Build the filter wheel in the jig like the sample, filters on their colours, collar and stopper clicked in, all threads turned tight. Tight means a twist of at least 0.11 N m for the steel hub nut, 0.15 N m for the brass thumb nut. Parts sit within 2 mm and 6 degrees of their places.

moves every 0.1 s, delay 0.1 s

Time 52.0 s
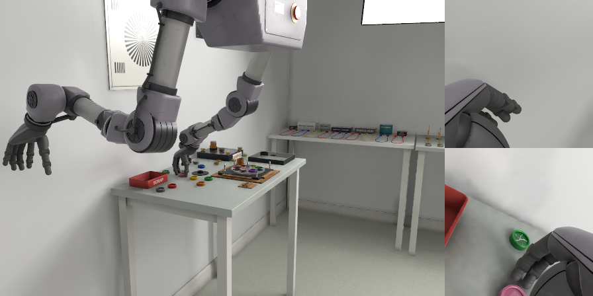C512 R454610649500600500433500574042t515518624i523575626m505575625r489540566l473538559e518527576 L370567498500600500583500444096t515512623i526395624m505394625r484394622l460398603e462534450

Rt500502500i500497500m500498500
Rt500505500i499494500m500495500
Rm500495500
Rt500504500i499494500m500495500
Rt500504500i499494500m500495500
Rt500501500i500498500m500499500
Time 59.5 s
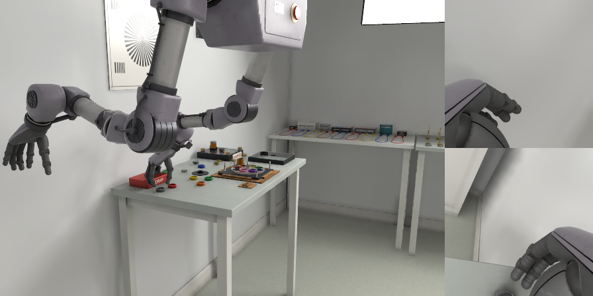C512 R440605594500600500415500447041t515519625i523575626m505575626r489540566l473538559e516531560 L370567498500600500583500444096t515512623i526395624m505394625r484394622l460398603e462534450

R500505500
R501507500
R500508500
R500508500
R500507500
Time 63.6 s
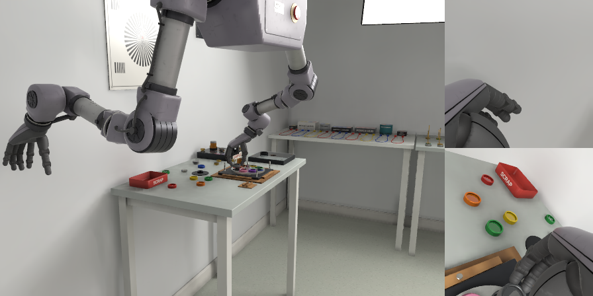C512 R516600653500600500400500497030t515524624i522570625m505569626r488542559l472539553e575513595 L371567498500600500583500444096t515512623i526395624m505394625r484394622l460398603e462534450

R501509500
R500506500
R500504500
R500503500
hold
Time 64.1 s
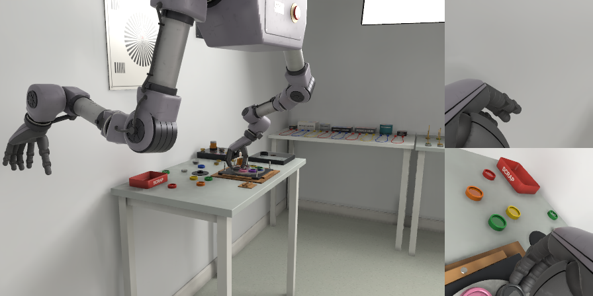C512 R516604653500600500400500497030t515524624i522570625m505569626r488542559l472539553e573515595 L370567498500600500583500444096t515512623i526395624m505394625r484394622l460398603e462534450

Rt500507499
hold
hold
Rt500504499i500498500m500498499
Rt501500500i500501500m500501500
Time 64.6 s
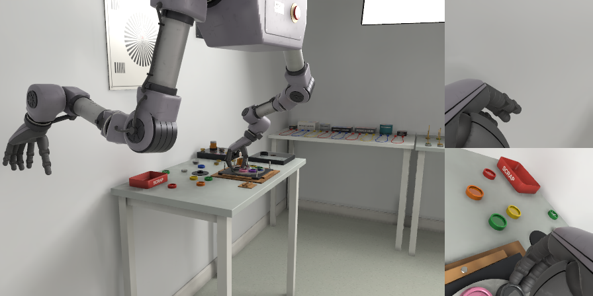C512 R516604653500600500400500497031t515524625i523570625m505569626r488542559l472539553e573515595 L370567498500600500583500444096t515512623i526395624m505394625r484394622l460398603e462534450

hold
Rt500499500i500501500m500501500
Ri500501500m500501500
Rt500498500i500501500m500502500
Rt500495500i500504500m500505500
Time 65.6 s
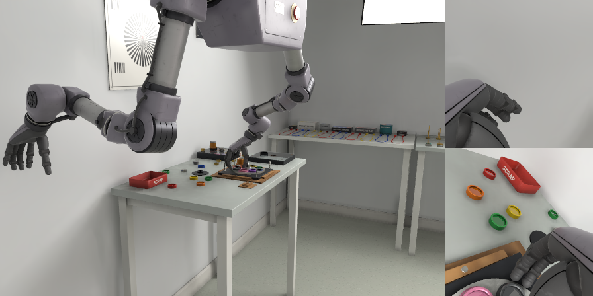C512 R516604653500600500400500497043t515518625i523575625m505577626r488541560l473539554e573515595 L370567498500600500583500444096t515512623i526395624m505394625r484394622l460398603e462534450

R495488495500502500500r500500502l500500502
R486490486500505501500m500499500r500499504l500499503
R475496474500509500500t500501500r500499504l500499504
R466500465500513500500r500499503
R461502460500515500500r500500502
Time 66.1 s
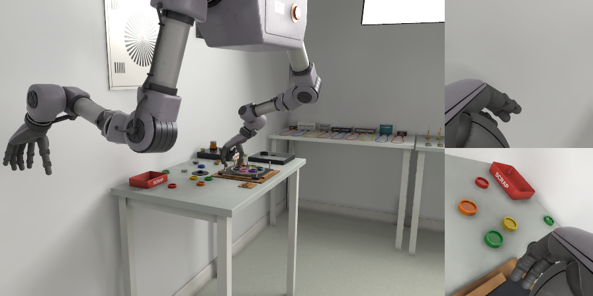C512 R509599646501600500400501506042t515518625i523575625m505575626r489540564l473537558e578515591 L371567498500600500583500444096t515512623i526395624m505394625r484394622l460398603e462534450

R459504458500516501500
R459505460501516501500
R460506460500516500500
R463506463500514500500
R466507467501513500500
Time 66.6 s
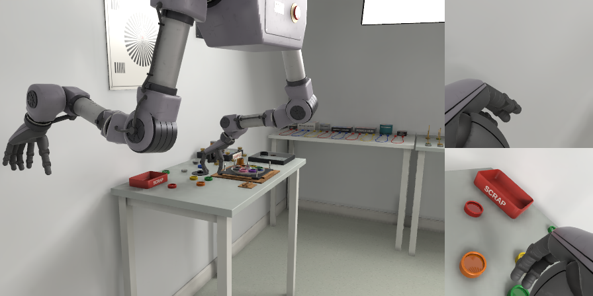C512 R488602624500600499406500535041t515519625i523575625m505575626r489540566l473538559e569530566 L370567498500600500583500444096t515512623i526395624m505394625r484394622l460398603e462534450

R473507473501510500500
R483507482500506499500
R492505491500503499500
R497503497
hold
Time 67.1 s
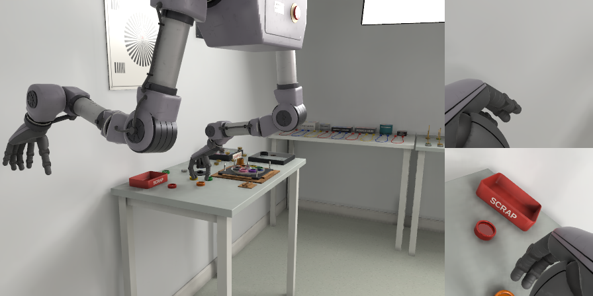C512 R477605614500600500412500547041t515519625i523575625m505575626r489540566l473538559e555536550 L370567498500600500583500444096t515512623i526395624m505394625r484394622l460398603e462534450

R500500501
hold
hold
R500502500
R500504501500501500500
R500507501
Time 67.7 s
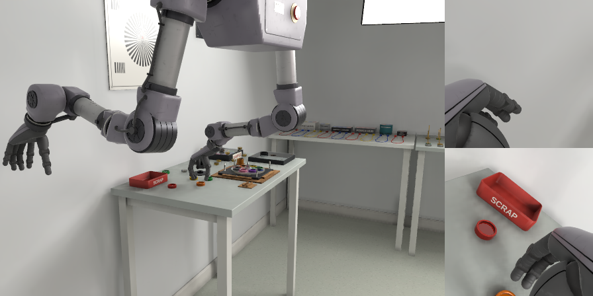C512 R477605614500600500412500547041t515519625i523575625m505575626r489540566l473538559e555536550 L371567498500600500583500444096t515512623i526395624m505394625r484394622l460398603e462534450

R500509501
R500510500
R500508500
R500505499
hold
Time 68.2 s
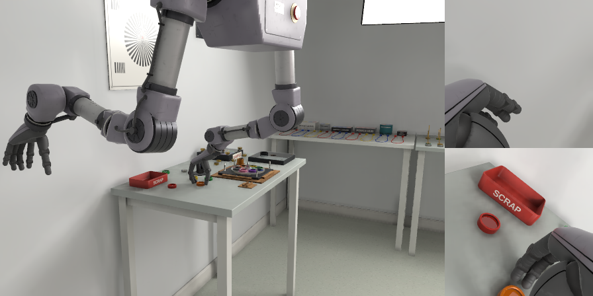C512 R477610614500600500412500548041t515519625i523575625m505575626r489540566l473538559e553536551 L370567498500600500583500444096t515512623i526395624m505394625r484394622l460398603e462534450

R500500500
hold
Rt500502500i500498500m500498500
Rt500506500i500495500m500494500
Ri500495500
Rt500505500i499495500m500494500
Rt500500499i499495500m500499500
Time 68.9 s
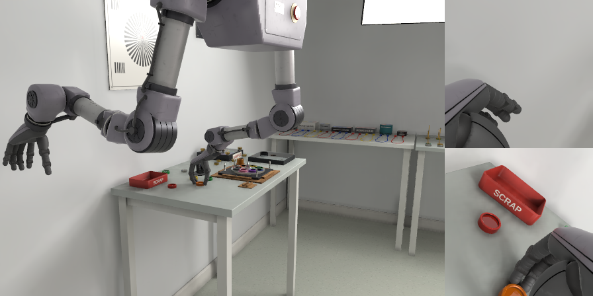C512 R477610614500600500412500548032t515523625i523570626m505570626r489540566l473538559e553536550 L370567498500600500583500444096t515512623i526395624m505394625r484394622l460398603e462534450

Rt500503499i500499499m500498499
Rt500508498i500498499m500497498r500500499l500500499
Rt501509499r500500497l500500497
R500499500m500497499
R501494501i500497500r500500497l500500498
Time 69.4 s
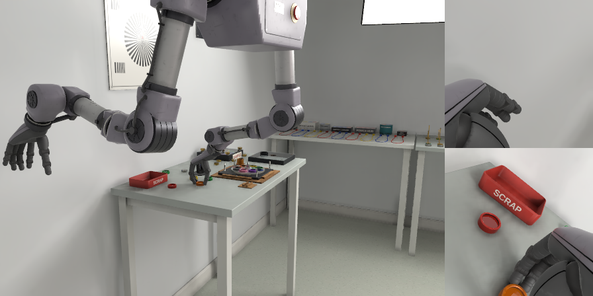C512 R477610614500600500412500548030t515524624i522569625m505570625r489540564l473538557e553536550 L370567498500600500583500444096t515512623i526395624m505394625r484394622l460398603e462534450

R503488504r500500497l500500498
R512483515t500506499m500496499
R522480527r500501497l500501498
R531479538
R536481543
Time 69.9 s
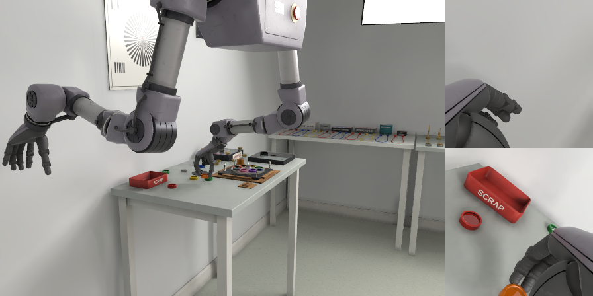C512 R484602622500600500412500548030t515524625i522569626m505570625r488541559l473538554e560535556 L370567498500600500583500444096t515512623i526395624m505394625r484394622l460398603e462534450

R537485544
R538486545
R538489545
R539492546
R539495546r500501499l500501499
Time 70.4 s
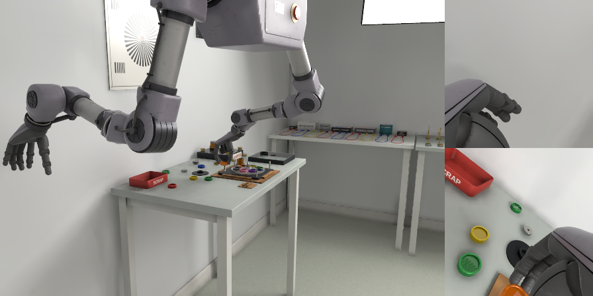C512 R504595646500600500412500547030t515524625i522569626m505570625r488541559l473538554e578523578 L371567498500600500583500444096t515512623i526395624m505394625r484394622l460398603e462534450

R539498547
R535503543
R531508538
R522513527
R512515514
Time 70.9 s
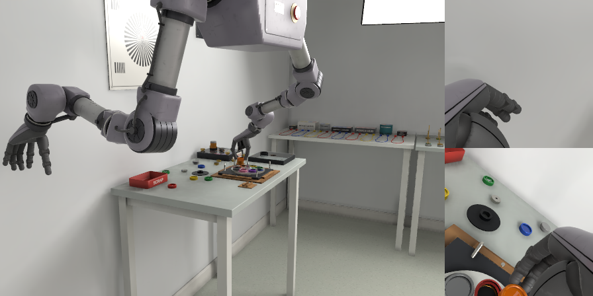C512 R523596668500600500412500548030t515524625i522569626m505570625r488542558l472539553e581511594 L371567498500600500583500444096t515512623i526395624m505394625r484394622l460398603e462534450

R505512504
hold
R500501500
hold
hold
R500505499
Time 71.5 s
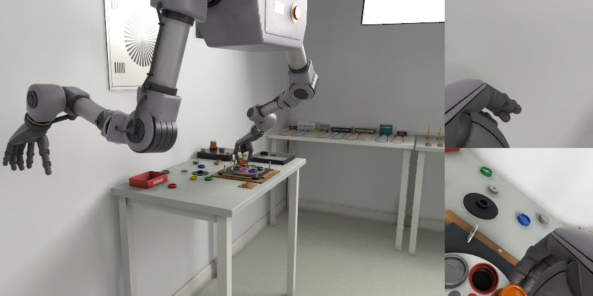C512 R525600670500600500412500548030t515524625i522569626m505570625r488542558l472539553e576512596 L370567498500600500583500444096t515512623i526395624m505394625r484394622l460398603e462534450

R500509498
R500508498
R500505499
R500504500
R500504500
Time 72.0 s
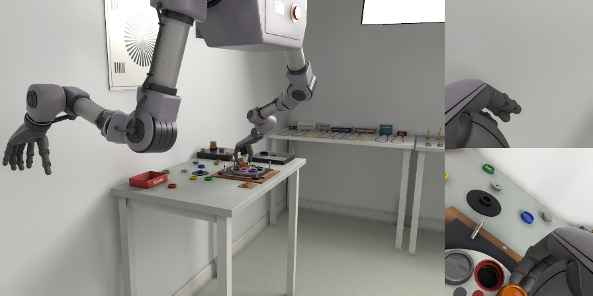C512 R525603670500600500412500548030t515524625i522569626m505570625r488542558l472539553e574514596 L370567498500600500583500444096t515512623i526395624m505394625r484394622l460398603e462534450

hold
hold
hold
Rt500503500i500498500m500498500
Rt501500500i500499500m500499500
Rt500499500i500501500m500501500
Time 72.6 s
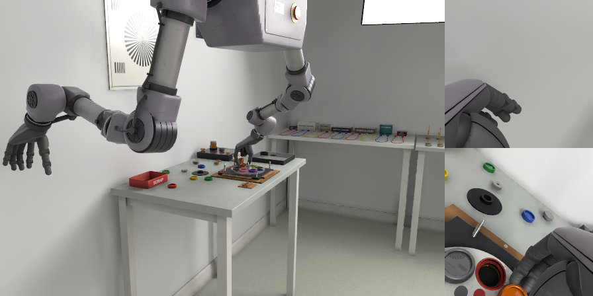C512 R525604670500600500412500548031t515524625i522569626m505570625r488542558l472539553e573514596 L370567498500600500583500444096t515512623i526395624m505394625r484394622l460398603e462534450

hold
Rt500499500i500502500m500502500
Ri500502500m500502500
Rt500495500i500505500m500505500
Rt500494500m500506500r500499504l500499503
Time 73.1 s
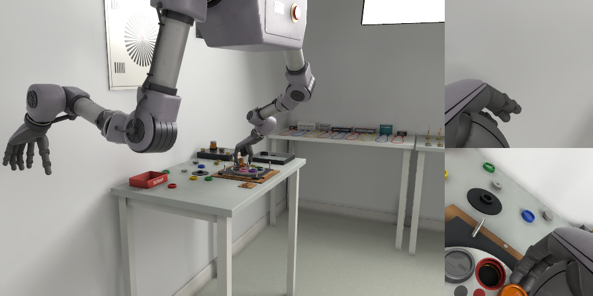C512 R525604670500600500412500548034t515523625i523571626m505572625r488542558l472539553e573514596 L370567498500600500583500444096t515512623i526395624m505394625r484394622l460398603e462534450

Rm500504500r500499505l500499504
Rm500501500r500499505l500499505
R500495499m500498500r500499504l500499504
R499487499t501498500r500499503
R492481494500498500500t501500500
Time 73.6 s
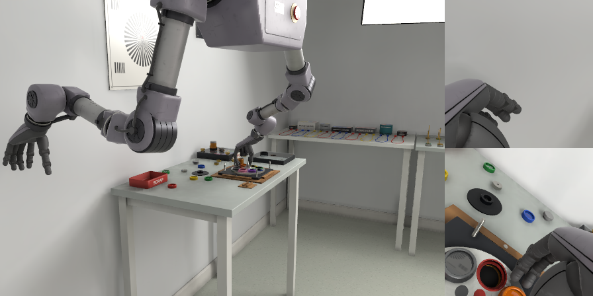C512 R525603669500600500412500548043t515517625i523575626m505576625r489541564l473538558e574514596 L370567498500600500583500444096t515512623i526395624m505394625r484394622l460398603e462534450

R480479483500497501500t500502500r500500501
R468484472500496501500i500499500
R459490464500495500500
R454495462500494500500
R453499462500494500500
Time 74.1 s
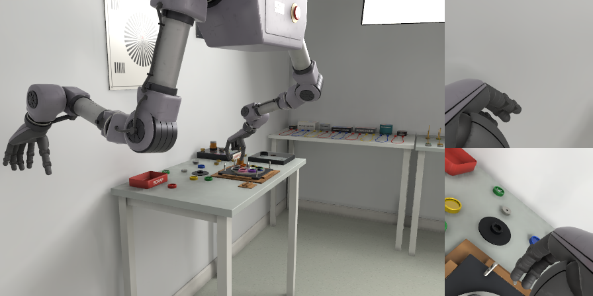C512 R510594657500600500409500541041t515519625i523575626m505575625r489540566l473538559e578517588 L371567498500600500583500444096t515512623i526395624m505394625r484394622l460398603e462534450

R454501462500494500500
R454503461500493501500
R455504462500493501500
R455505462500494500500
R454506461499494500500
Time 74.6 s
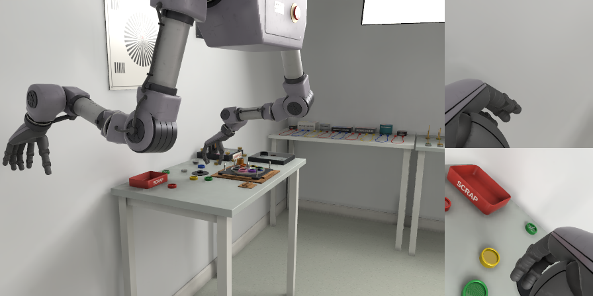C512 R488595639500600500405500531041t515519625i523574626m505575625r489540566l473538559e566528577 L371567498500600500583500444096t515512623i526395624m505394625r484394622l460398603e462534450

R454507462499494500500
R454508462500494500500
R454510461500494500500
R457511462500494500500
R461512467500495500500
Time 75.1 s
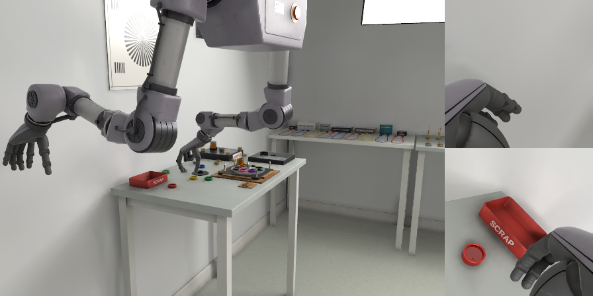C512 R463599619500600500402500521041t515519625i523574626m505575625r489540566l473538559e544535561 L370567498500600500583500444096t515512623i526395624m505394625r484394622l460398603e462534450

R469511474500496500500
R480510483500497500500
R490508491
hold
hold
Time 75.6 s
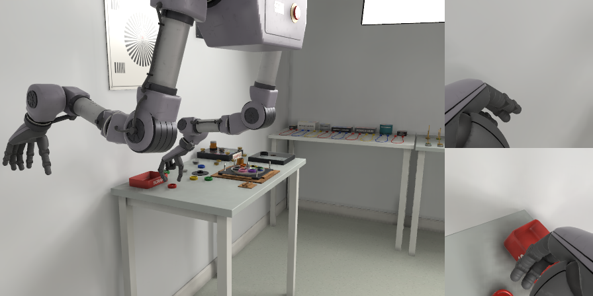C512 R449605607500600500401500514041t515519625i523574626m505575625r489540566l473538559e530535553 L371567498500600500583500444096t515512623i526395624m505394625r484394622l460398603e462534450

hold
hold
R500502500
R500505500
R500508500
R500509500
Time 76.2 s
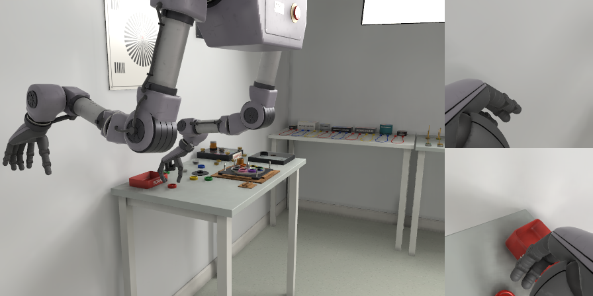C512 R449606607500600500401500514041t515519625i523574626m505575625r489540566l473538559e530535553 L370567498500600500583500444096t515512623i526395624m505394625r484394622l460398603e462534450

R500509500
R500508500
hold
hold
hold
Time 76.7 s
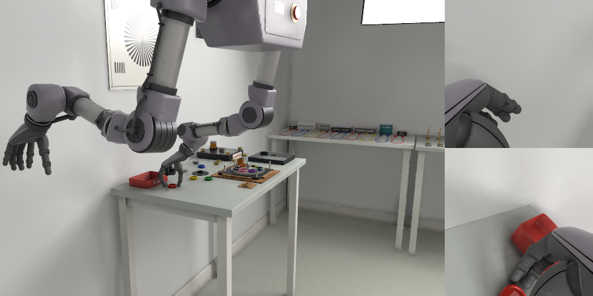C512 R449610606500600500401500514041t515519625i523574626m505575625r489540566l473538559e529535554 L370567498500600500583500444096t515512623i526395624m505394625r484394622l460398603e462534450

Rt500504500i500495500m500496500
Rt500505500i499494500m500495500
Rt500505500i499493500m500495500
Rt500505500i499493500m500495500
Rt500500499i500498500m500495500
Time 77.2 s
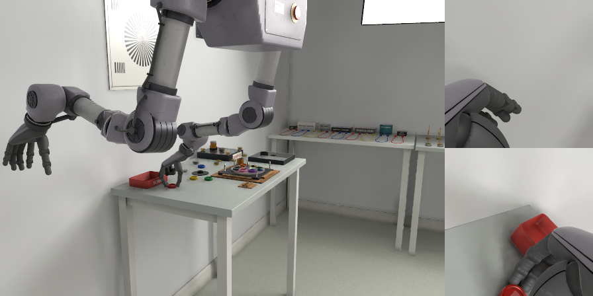C512 R449610607500600500401500514032t515522625i522569626m505570625r489540566l473538559e529535554 L370567498500600500583500444096t515512623i526395624m505394625r484394622l460398603e462534450

Rt500504499i500497499m500499499
Rt501509498i500495498m500499499r500500498l500500499
Ri500496499r500500497l500500497
R500497501t501508499r500500497
R501491501m500498499r500500497l500500498
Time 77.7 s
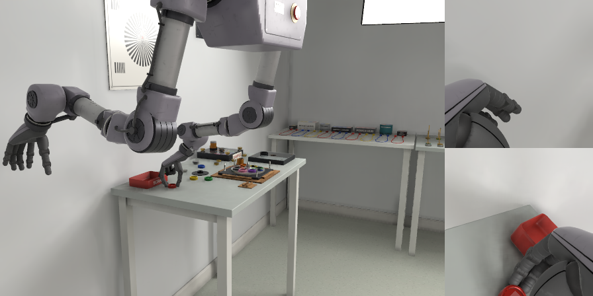C512 R449610606500600500401500514030t515523624i522568626m505569625r489540563l473538557e529535554 L370567498500600500583500444096t515512623i526395624m505394625r484394622l460398603e462534450

R508484507i500495499r500500497l500500498
R521478518500502500500
R533476528500504500500r500501498l500501498
R541479535500505500500
R545483538500505500500r500501499l500501499
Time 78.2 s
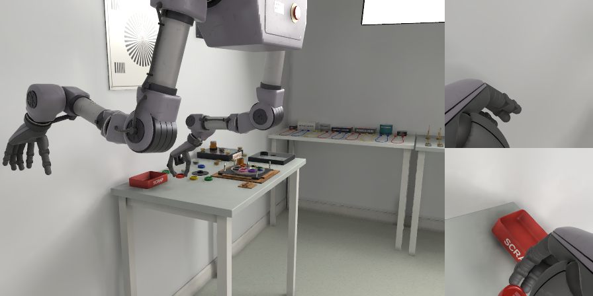C512 R459600615500600500402500518030t515523624i522568626m505569625r488541560l473538554e538536557 L371567498500600500583500444096t515512623i526395624m505394625r484394622l460398603e462534450

R547486540500505500500r500501499l500501499
R546489540499505500500
R546492540499505500500
R547494540500505500500
R547496539500505500500
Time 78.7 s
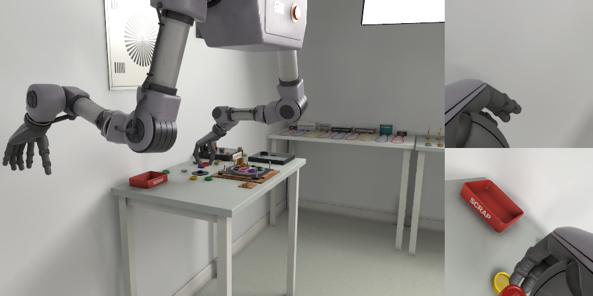C512 R486593638500600500404500528030t515523624i522568626m505569625r488542558l472539553e565528577 L370567498500600500583500444096t515512623i526395624m505394625r484394622l460398603e462534450

R548498540500506500500
R546500540500506500500
R546504539500505500500
R542509536501504500500
R534513529501504500500
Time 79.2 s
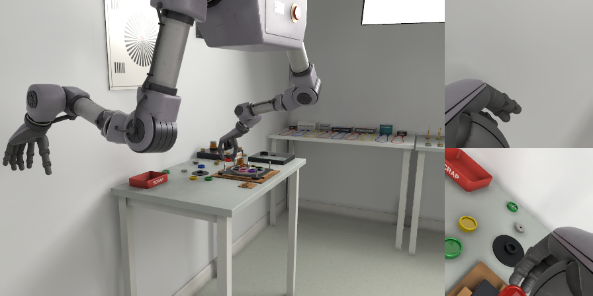C512 R509594656499600499407500536030t515523624i522568626m505569625r488542558l472539553e577517589 L371567498500600500583500444096t515512623i526395624m505394625r484394622l460398603e462534450

R521516517
R510514508
R503508503
R500503501
hold
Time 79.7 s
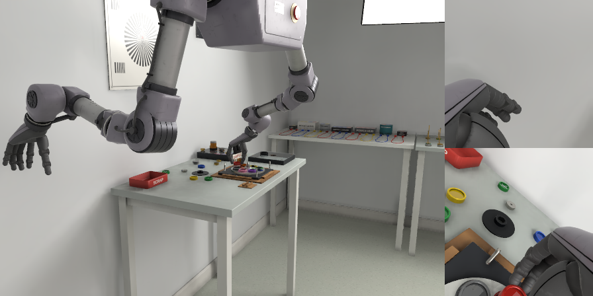C512 R517600663499600500408499539030t515523624i522568626m505569625r488542558l472539553e576514593 L370567498500600500583500444096t515512623i526395624m505394625r484394622l460398603e462534450

hold
hold
R501504500
R501508501
R500508500500501500500
R499505500
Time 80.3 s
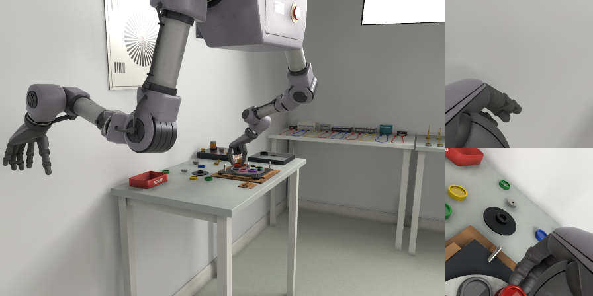C512 R517602663500600500408500539030t515523624i522568626m505569625r488542558l472539553e574515593 L371567498500600500583500444096t515512623i526395624m505394625r484394622l460398603e462534450

R501504500
R501503500
hold
hold
Rt501506499i500496499m500498500
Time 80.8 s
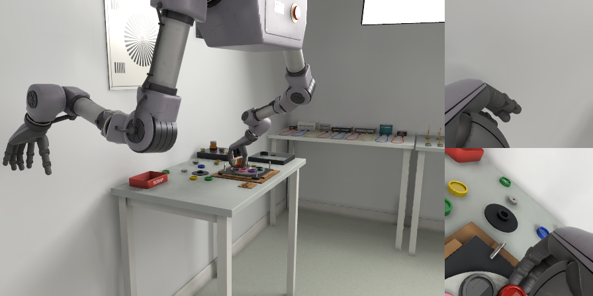C512 R517604663500600500408500540030t515523624i522568626m505569625r488542558l472539553e573516593 L370567498500600500583500444096t515512623i526395624m505394625r484394622l460398603e462534450

Rt500502500i500499500m500499500
Rt500499500i500501500m500501500
hold
Rt500499500i500501500m500501500
Rt500499500i500501500m500501500
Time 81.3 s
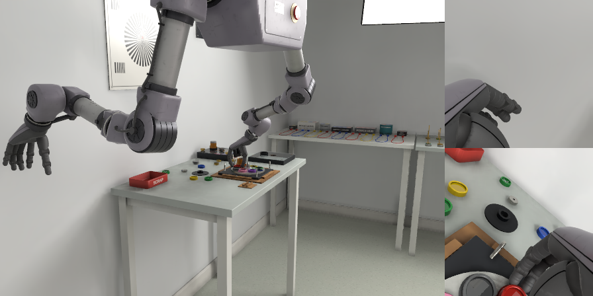C512 R517604663500600500408500539033t515522625i522569626m505570625r488542558l472539553e573516593 L370567498500600500583500444096t515512623i526395624m505394625r484394622l460398603e462534450

Rt500496500i500503500m500503500
Rt500494500i501506500m500505500r500499502l500499502
Rm500504500r500499505l500499504
Rt501496500m500501500r500499505l500499504
R500498500i500500499r500499504l500499504
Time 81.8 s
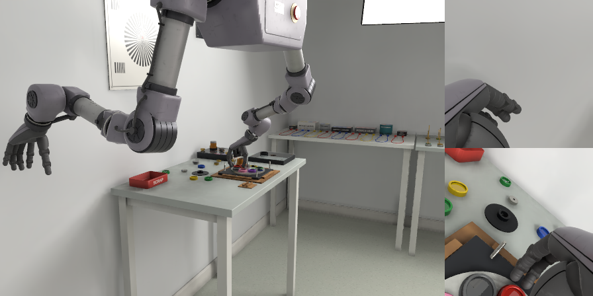C512 R517604663500600500408500539043t515518624i523576626m505575625r489541563l473538557e573516593 L370567498500600500583500444096t515512623i526395624m505394625r484394622l460398603e462534450

R500489500r500499503
R500479501
R500477500t500502500
R500480500t500503500
R500488499
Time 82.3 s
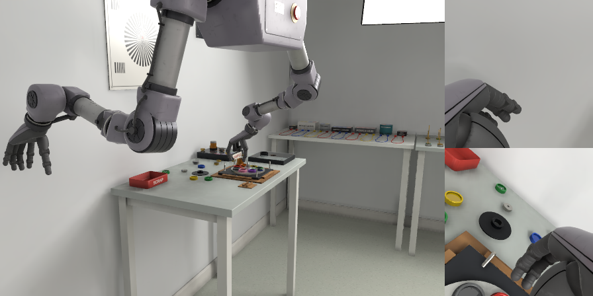C512 R517596663500600500408500539043t515516625i523575625m505575625r489540566l473537559e578513594 L371567498500600500583500444096t515512623i526395624m505394625r484394622l460398603e462534450

hold
hold
hold
B500499500
B501492501
B502479501
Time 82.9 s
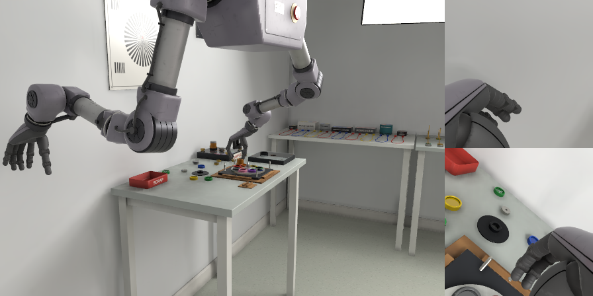C512 R517594663500600500408500539042t516518625i523575625m505575625r489540566l473537559e581511594 L371567498500600500583500444096t515512623i526395624m505394625r484394622l460398603e462534450

B503464502
R502498504 B504453503
B505445504
B506440504
B506440504
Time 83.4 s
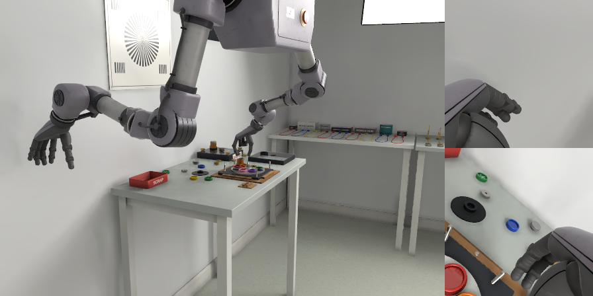C512 R527594686500600500408500538042t516518625i523575625m505575625r489540566l473537559e592511618 L383567519500600500584500445096t515512623i526395624m505394625r484394622l460398603e475534472

B505446504
B504454504
B503465503
B502479501
hold
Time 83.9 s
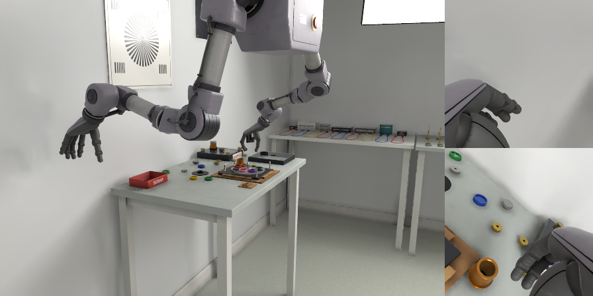C512 R536593706500600500407500537042t516518625i523575625m505575625r489540566l473537559e600511637 L393567538500600500584500446096t515512623i526395624m505394625r484394622l460398603e485534490

hold
hold
hold
hold
hold
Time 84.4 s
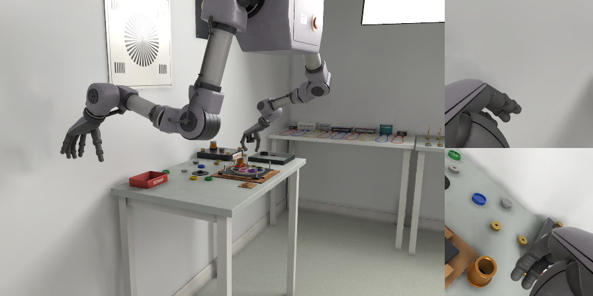C512 R536594706500600500407500537042t516518625i523575625m505575625r489540566l473537559e601511638 L393567537500600500584500446096t515512623i526395624m505394625r484394622l460398603e485534491

R496495499
R490491498500501500500
R474494494500504500500
R458501489500506500500
R446505485500507500500
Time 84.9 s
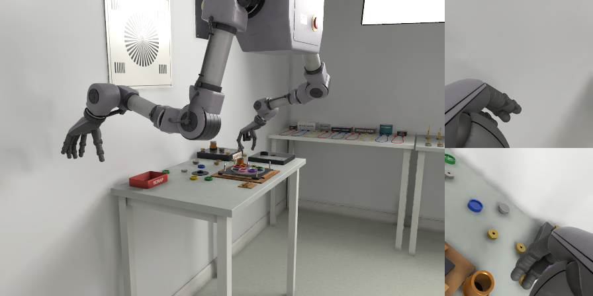C512 R526592704500600500409500542042t515518625i523575625m505575625r489540566l473537559e596516635 L393567538500600500584500446096t515512623i526395624m505394625r484394622l460398603e485534492

R442507485500507500500
R441509485500507500500
R441511485501508500500
R442513485501508500500
R443514485501507500500
